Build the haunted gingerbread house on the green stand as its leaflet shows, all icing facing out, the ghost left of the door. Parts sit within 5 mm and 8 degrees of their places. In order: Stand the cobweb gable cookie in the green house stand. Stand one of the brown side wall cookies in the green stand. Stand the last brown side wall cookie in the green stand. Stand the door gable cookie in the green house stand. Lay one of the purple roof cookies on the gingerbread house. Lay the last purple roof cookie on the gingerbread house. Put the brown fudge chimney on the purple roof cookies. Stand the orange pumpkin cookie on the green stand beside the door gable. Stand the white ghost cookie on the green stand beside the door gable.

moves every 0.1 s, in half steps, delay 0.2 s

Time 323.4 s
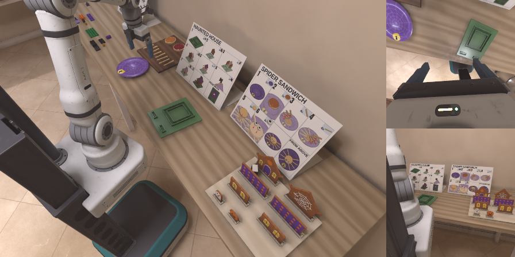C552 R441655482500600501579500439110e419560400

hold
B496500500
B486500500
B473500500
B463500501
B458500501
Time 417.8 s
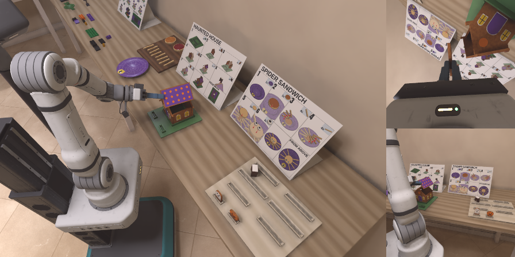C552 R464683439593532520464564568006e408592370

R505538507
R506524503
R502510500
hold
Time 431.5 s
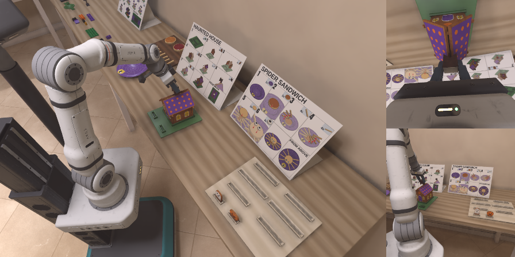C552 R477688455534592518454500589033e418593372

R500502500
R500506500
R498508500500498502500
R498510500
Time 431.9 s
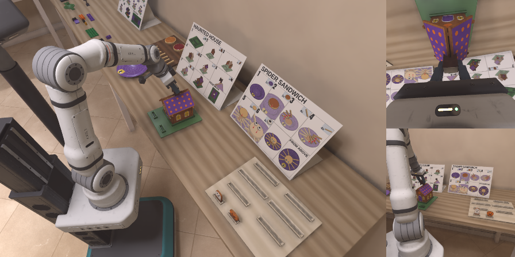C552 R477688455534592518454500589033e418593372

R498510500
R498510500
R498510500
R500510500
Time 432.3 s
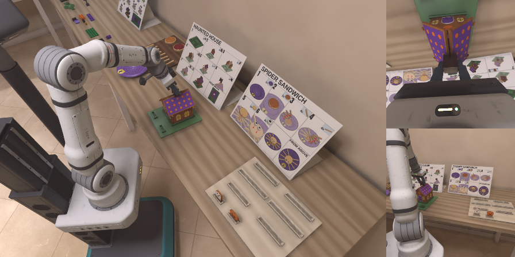C552 R477690455533593518453500588033e418593373

R500508500
R500506500
R500500500
hold
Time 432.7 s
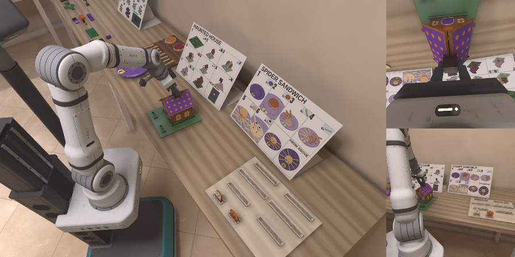C552 R477692455534592518453500588033e419593373

hold
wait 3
R500500500500500500514
R500500500500500502513
hold
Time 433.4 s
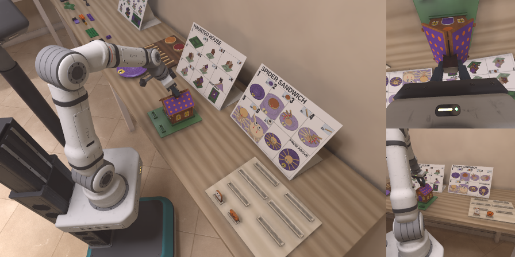C552 R477692455534593518453500588033e419593373

R500500500500500500500
R498498500
R494488497
R493476495
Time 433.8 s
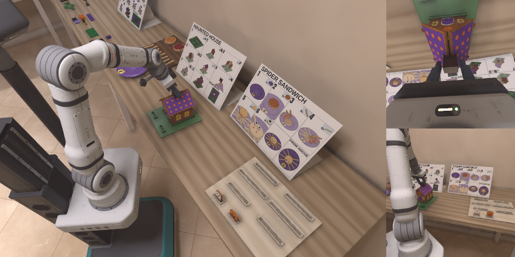C552 R477692455533593518453500588046e419593373

R488458490
R485448481500502500518
R498456453503510505500
R515476426509520508500
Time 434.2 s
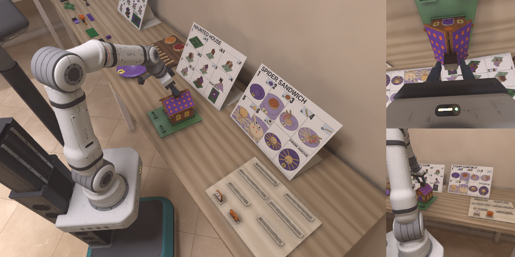C552 R475687454533593518453500588046e417592370

R530496420512528510500
R534506433512534512500
R534510445512536512500
R535510449510538512500
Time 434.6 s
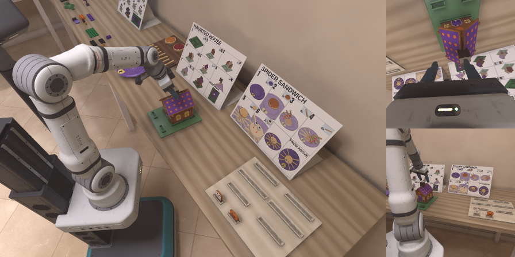C552 R477681441531593519465493593064e412590359

R533512449510538512500
R535512451510538510500
R533512449510538510500
R534510447508538510500
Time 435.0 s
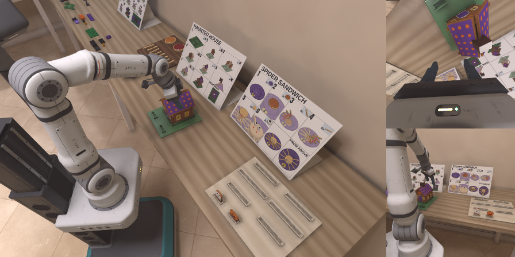C552 R485684430527594519492482598064e412590357

R533512449506538509500
R535512449506538509500
R534512447507538507500
R534510445507538507500
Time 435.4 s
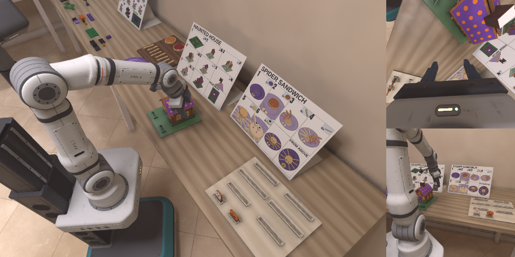C552 R492686420526595519520476595064e412590356

R532510445505540505500
R532512445505540505500
R530512444505540505500
R530512442505540505500
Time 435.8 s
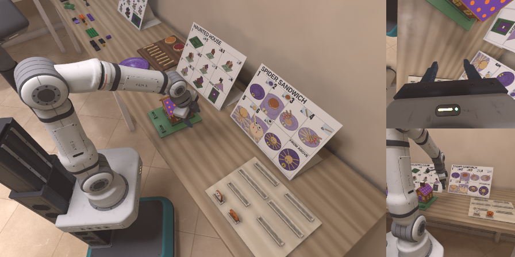C552 R499689408525595517547473584064e414590355

R529512442504540503500
R528512444504540501500
R527510442506540501500
R525510441506540503500
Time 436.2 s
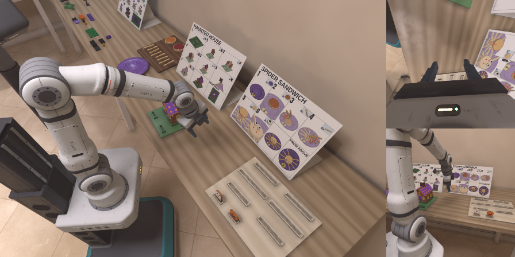C552 R505691396526596513570472566064e416590355

R523512439506540503500
R523512441506540501500
R521512439506540501500
R519510438506540501500
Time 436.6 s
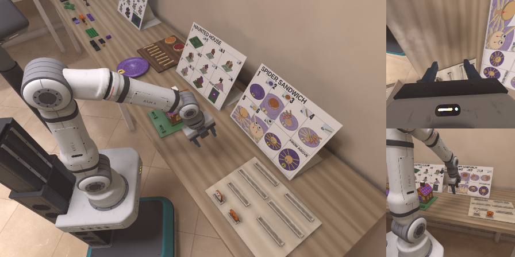C552 R510694384528596510586471541064e418591355

R517512438508538501500
R515512440508538501500
R515512440510540502500
R515510440510540500500
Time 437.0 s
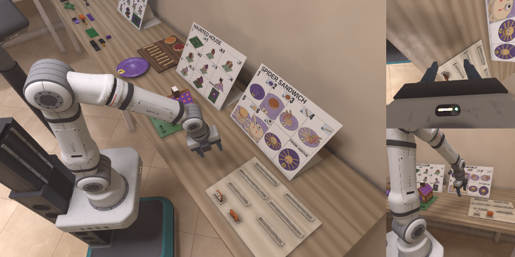C552 R515696371529595507594470513064e420591353

R513510439512538500500
R512510441514538502500
R512512441516538503500
R512512441516536503500
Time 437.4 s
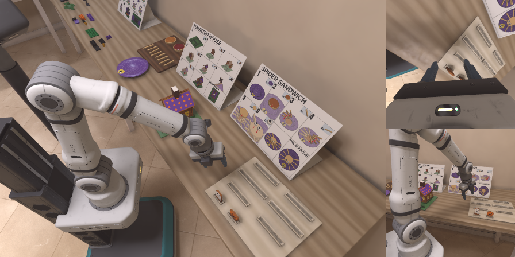C552 R518699359530595506594471484064e423591352

R510510443516536503500
R510510443516536503500
R510510443515536505500
R510510443517536505500
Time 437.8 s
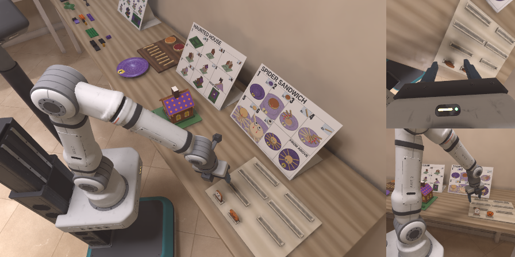C552 R520701345530595510585478453064e428592348

R512512443517536505500
R514512442517534505500
R519516440517530505500
R521522441515526505500
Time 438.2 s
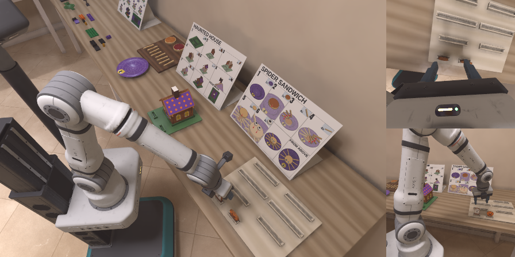C552 R522703334530594514573487433064e432593345

R523528451510520504500
R523530463506512503500
R518528481504506503500
R510522492
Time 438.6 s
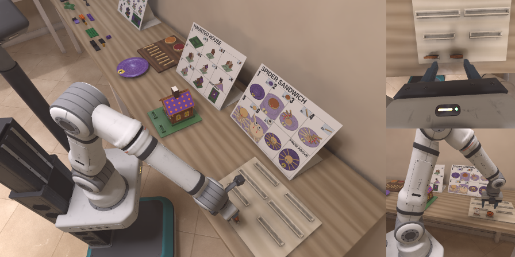C552 R527709322530594519558498419064e442597337

R504510501
hold
R500500500
hold
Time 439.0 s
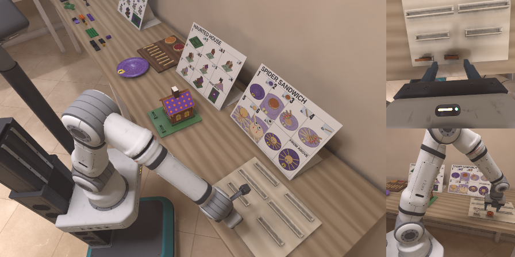C552 R529712320529594519557499418064e445599335

hold
R502504500
R504510501
R508520501
R510528502
R510534504
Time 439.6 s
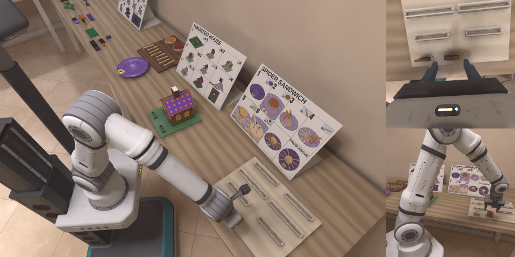C552 R529713320529594519557499418064e446599335

R511536506500502500500
R509532508
R509526506
R505518505
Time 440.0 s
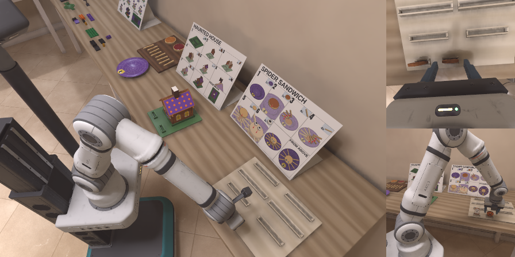C552 R532720321529594519556499417064e451602334

R504512503
hold
hold
R500498500500500500472
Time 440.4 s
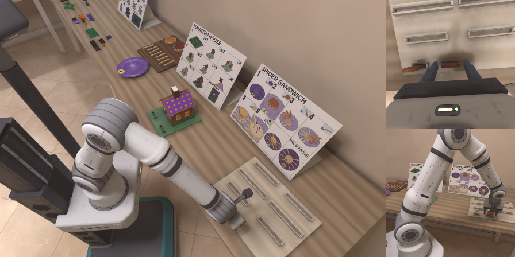C552 R533725322529594519556499417064e455604333

hold
hold
hold
hold
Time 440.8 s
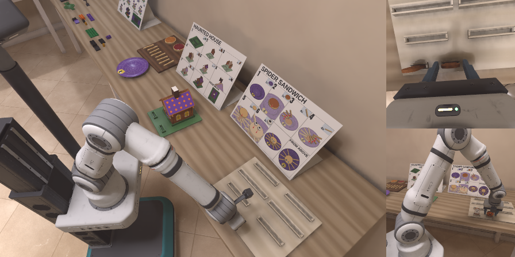C552 R533725322529594519556499417054e455604333

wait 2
R500496500
R500490500
R500482500
R500474500
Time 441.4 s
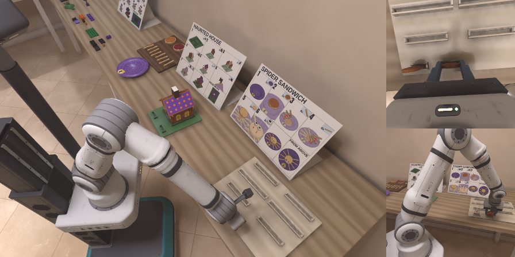C552 R533724322529594519556499417044e454604333

R500470500
R500468500
R500474500
R500484500
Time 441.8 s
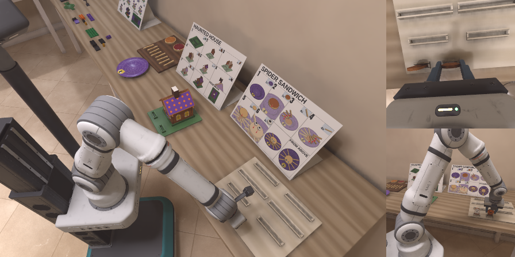C552 R533720322529594519556499417044e452602334

R500492500
hold
hold
hold
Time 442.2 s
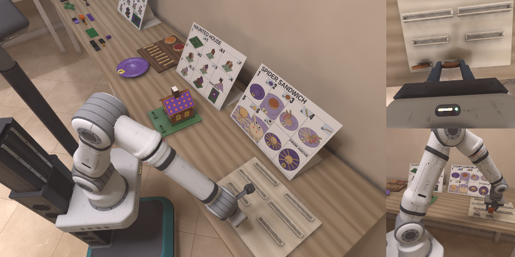C552 R533716322529594519556499417044e450601335

R498490502
R495476505
R487462518498500500500
R478456535496500499500
R471458562492502501500
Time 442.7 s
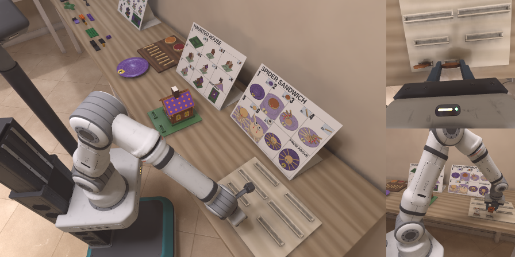C552 R533713322529594519556499417044e448600336

R473468587490504500500
R480480602488504500500
R486490605490504498500
R487496607492504499500
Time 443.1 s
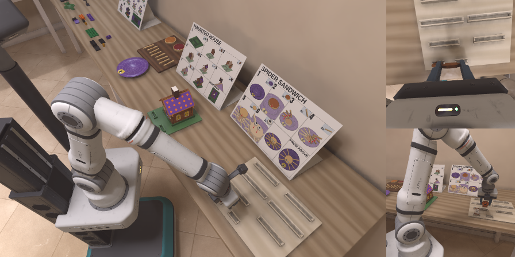C552 R528705334530594513555495416044e437595344

R487498609494504499500
R484502611
R481502610502502502500
R473502609506502503500
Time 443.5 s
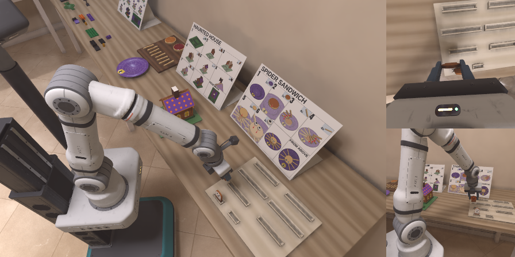C552 R525704357531595506552488415044e432593352

R463502605508502503500
R452502601510502504500
R440502597510502504500
R429502589510500504500
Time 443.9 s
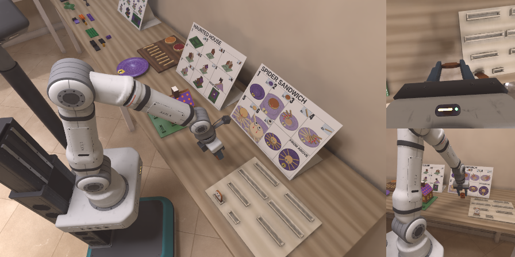C552 R519704380530595507551490415044e430593357

R419502579509500506500
R409502567509502506500
R404502560509502506500
R399502553508502503500
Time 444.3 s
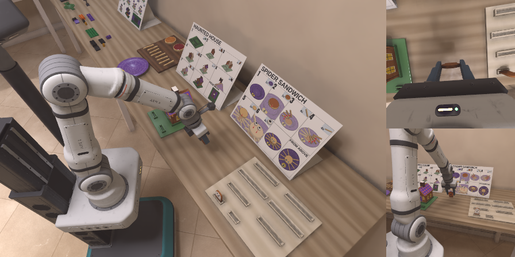C552 R505705398528595512551496414044e423592359

R398502549508502503500
R396504547506502501500
R399506545504502499500
R403512546500502498500
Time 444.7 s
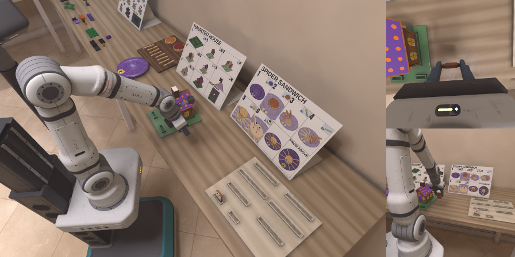C552 R485706410526595517549502413044e413590356

R408518549500502498500
R428530550498502498500
R449538550498502498500
R473544540
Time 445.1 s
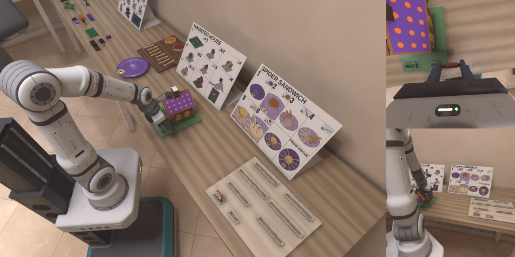C552 R464708420529594517548501412044e409590354

R487544526
R498534514
R501522506
R502510500
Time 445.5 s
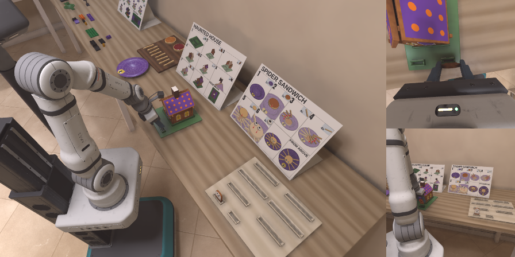C552 R457716429530594516547500412044e413591364

hold
hold
R500500500
hold
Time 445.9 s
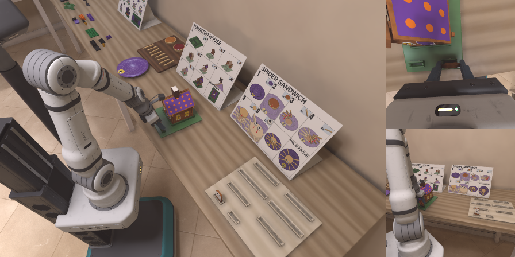C552 R457719429530594517547500412044e415592368

R502502502
R501504504500502498500
R501508506
R501508506
R501510504502500500500
R501510504
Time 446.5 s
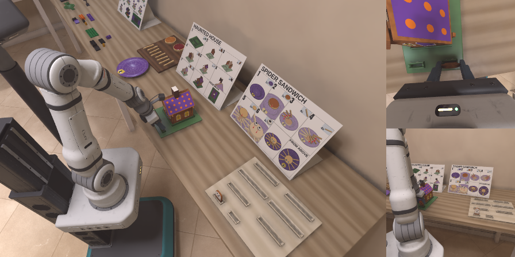C552 R458720430531594516546500411044e415592369

R500510502
R500510500
R500512500
R502510500
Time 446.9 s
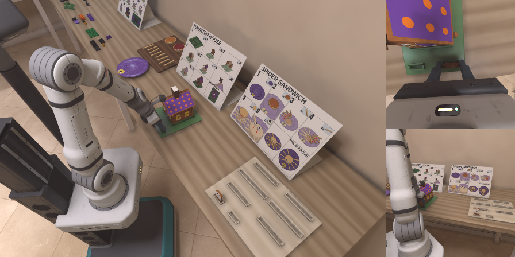C552 R458722431531594517546501411044e417592372

R500506500
R500504500
R500500500
hold
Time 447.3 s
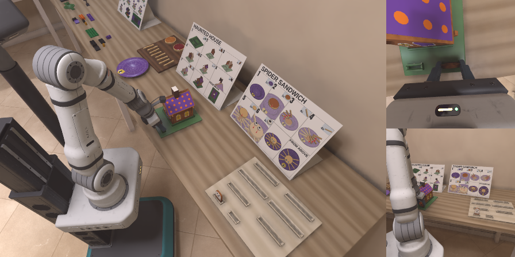C552 R458724431531594517546501411044e417593373

hold
hold
hold
hold
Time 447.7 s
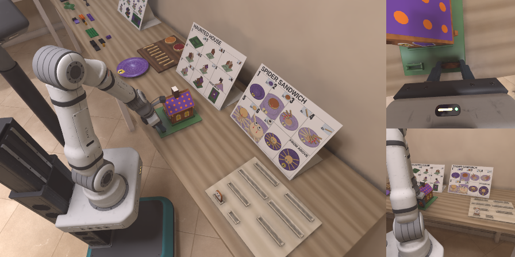C552 R458724431531594517546501411044e417593373

R500500500500500500515
R500500500500500500512
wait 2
R498494500
R496484497
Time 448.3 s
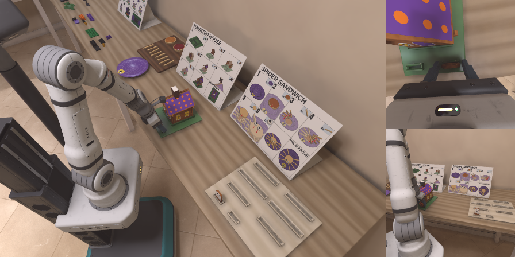C552 R458724431531594517546501411056e417593373

R491468492
R486452489
R496446475500500500496
R521450451502498502500
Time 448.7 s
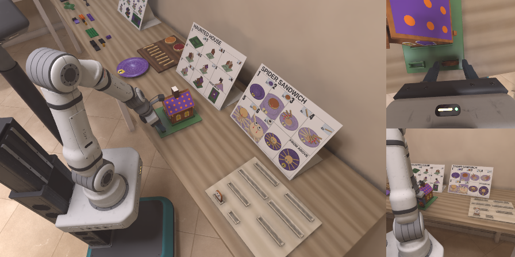C552 R457720430531594517546501411056e415592369

R552466436501498504500
R578480439501496506500
R595492446499496506500
R602496449499496504500
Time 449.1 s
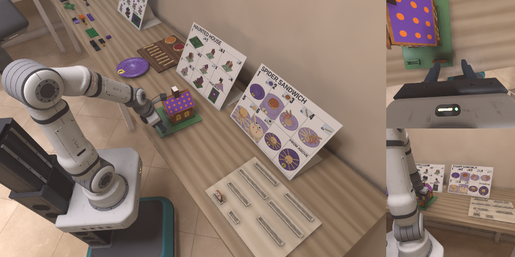C552 R463711420529594519547503412052e409590355

R603496445496498501500
R602496441492498501500
R595496432490498498500
R589496424490498496500
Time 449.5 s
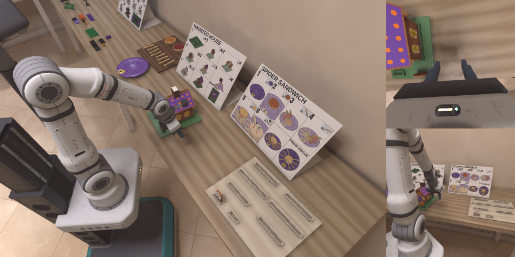C552 R483709409525595518550504413052e414590357

R578496414491498494500
R568498404491498494500
R553496396491498494500
R540496389491498494500
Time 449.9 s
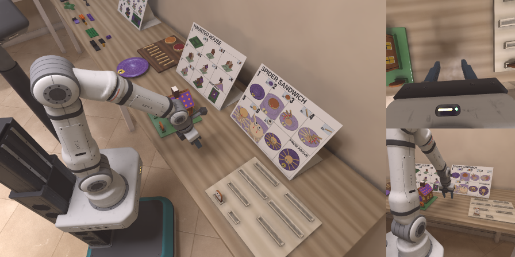C552 R501708392526596513552498414052e421591357

R528496387
R520496386498498498500
R514496387504496499500
R510498388506496499500
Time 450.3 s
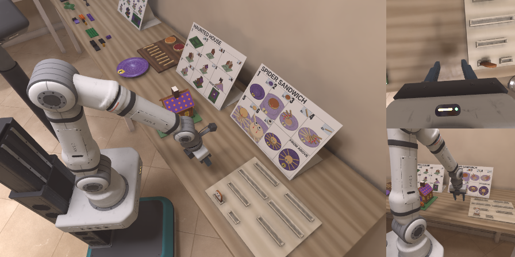C552 R508707370529595510553493415052e422591354

R513500395508496499500
R516504407508496499500
R523512427506498499500
R529522450
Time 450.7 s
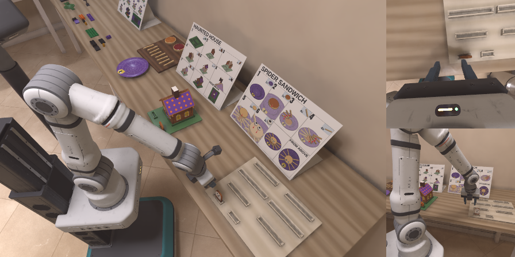C552 R511707347529594517556497417052e423591349

R527524472500500500500
R518522489
R509514495500500500500
hold
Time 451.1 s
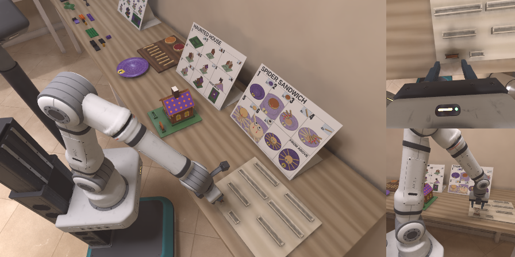C552 R516711338529594519557499418052e432593345

hold
hold
R500504502
R504510503
R507518505
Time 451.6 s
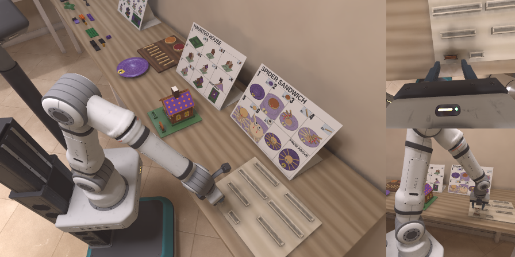C552 R517712338529594519557499418052e434594344

R509526508
R511534508500500502500
R511536508
R509534506
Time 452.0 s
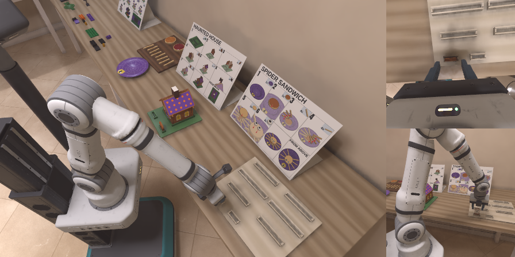C552 R518716339529594519556499417052e437595343

R507526505
R506518503
R504510503
hold
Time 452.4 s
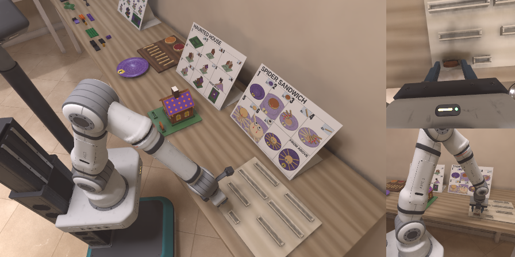C552 R520723340528594519557500418052e444597343

hold
R500500500498500500471
hold
hold
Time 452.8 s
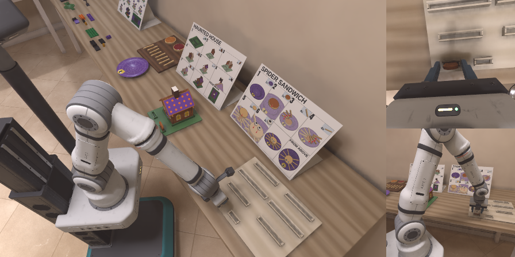C552 R521724341528594519556500417052e445598342

hold
hold
hold
hold
